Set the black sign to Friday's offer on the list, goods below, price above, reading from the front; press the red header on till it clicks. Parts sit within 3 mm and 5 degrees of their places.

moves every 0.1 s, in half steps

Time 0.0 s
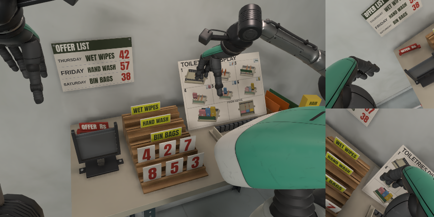C532 R536577407500600500462500592096t515488623i521606624m504606625r487607622l472604602e622566386 L440551353500600500538500407096t515512623i521394624m504394625r487393622l472396602e450575288

hold
hold
Li501500500r500511501l500502501
Li502500500m501500500r500542494l502524507
Li502500500m502500500r502563467l506554496
Lm502500500r503549448l507560468
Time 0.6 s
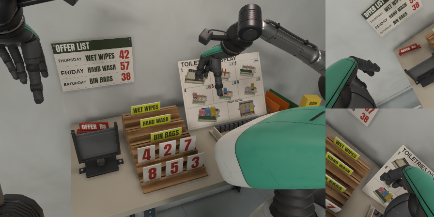C532 R536577407500600500462500592096t515488623i521606624m504606625r487607622l472604602e622566386 L440551353500600500538500407096t515512623i523395624m505394625r489451601l476440605e450575288

Lr502521458l505537455
Ll501510466
hold
Li500502501r500499495l500499494
R508500501 L507508511t500494501i500509501m500506500
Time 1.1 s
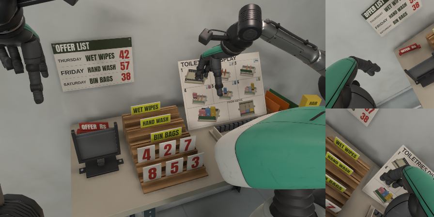C532 R536577407500600500462500592096t515488623i521606624m504606625r487607622l472604602e622566386 L440551353500600500538500407096t515512623i523396625m506394625r490460568l478462561e450575288

R519500504 L520520530t500489501i500514501m500512500e492516513
R540498511 L533536552502502502500t500488501i501512500m500512500
R559498517 L543548571t500487500i501510500m500512500
R573500519 L550556580504502501500t500488500i500511500m500512500
R583498520 L555556584t500487500i500511500m500512500
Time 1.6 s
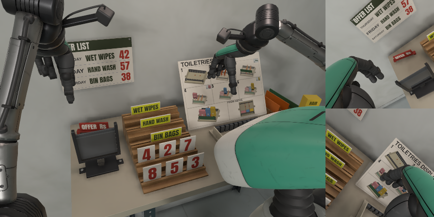C532 R549577410500600500462500592096t515488623i521606624m504606625r487607622l472604602e631570387 L450562368498600502537502407062t515492624i524417626m506414625r490459566l478461560e447579292

R583498522e566524494 L554556582504502500500t500488500i500511500m500512500
R579498520e561522490 L553558584504502500500t500489500i500512500m500512500
R564498516e547518490 L550558582504502501500t500490500i500513500m500512500
R546498512 L551558584504502501500t500491500i500506500m500511500
R525500507 L551558584504502501500t500492500i500504500m500505500
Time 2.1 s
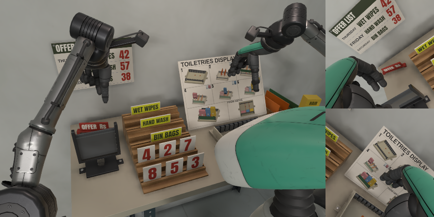C532 R565577414500600500461500592096t515488623i521606624m504606625r487607622l472604602e644575385 L463576390498600504535505407028t515476624i524433626m506433625r490459566l478461560e447581301

R510500503 L551560584504502500500t500497500m500503500e509500541
L550560582504502500500t500501500
L552558582504502501500t500494499i499504499m500505499r500500499l501499499
L552558582504502501500t500498500i500501500m500501500r500501500l501500500
L551558584506502501500t500495499i500502499m500502499r500500499
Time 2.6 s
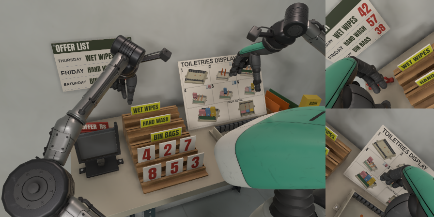C532 R566577414500600500462501592096t515488623i521606624m504606625r487607622l472604602e645576385 L476591411497600507534507406020t515471624i523436625m506436625r490460566l479461559e451582313

L548556581t500501500i500499500m500498500r500500501e523504554
L545552573504502501500e524504551
L537540558e524502543
L525530543
L515514524
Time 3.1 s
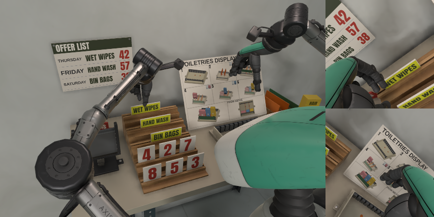C532 R566577414500600499462501592096t515488623i521606624m504606625r487607622l472604602e645576385 L485602426497600509532509406022t515472624i523435625m506435625r490460566l479461560e456583326

L505506509502500500500
L500500500
hold
hold
L515516506t500497500i500502500m500503500
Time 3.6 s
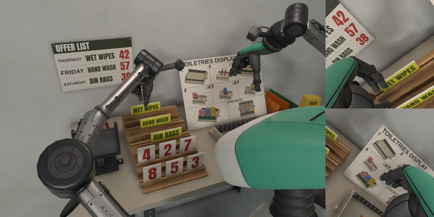C532 R566577414500600499462501592096t515488623i521606624m504606625r487607622l472604602e645576385 L486602427497599510533510406021t515471624i523435625m506435625r490460566l479461560e457583326

L531538510t500496500m500502500r500500499
L544558515502498500500t501485496i499507498m500507498r500500497l500499498
L544566515t500499500i500501500m500501500r500500499l500499500
L534566512t501491497i500505498m500505498r500500499l500500499e504514516
L519560506t499507502i501498501m500498501r500500501l500500501e499514508
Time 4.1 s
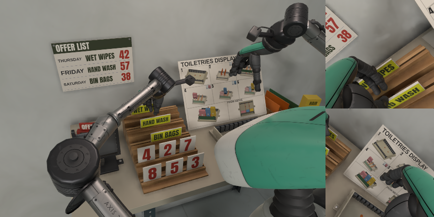C532 R566577414500600499462501592096t515488623i521606624m504606625r487607622l472604602e645576385 L495617430497599510533511406005t516461622i523441624m506441624r490460565l479461559e458586331

L508548501r500500501e496510502
L502540500
L500522500
Li500499500
hold
